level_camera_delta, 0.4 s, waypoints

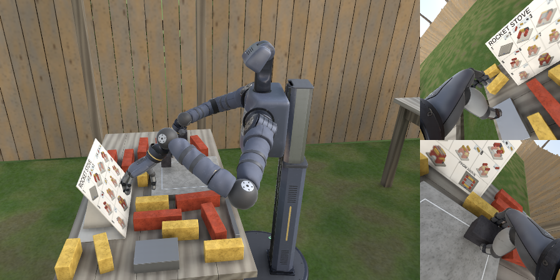R -229 838 1581, 0 100 0, -99 0 -13, 44, tips 15 16 124, 21 75 125, 4 75 126, -13 75 122, -28 74 109. L -247 678 1037, 0 100 0, 99 0 13, 72, tips 15 -4 125, 21 -90 126, 4 -90 125, -12 -91 122, -28 -92 108. Base. Camera 951, 0 43 90, 100 0 0

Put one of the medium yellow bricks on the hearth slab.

R501498500500500500485t500532491i499482496m500490498r500495499l500499500 L403596445500480501501t500501500i500500500m500500500r500500500l500499500 B500500500
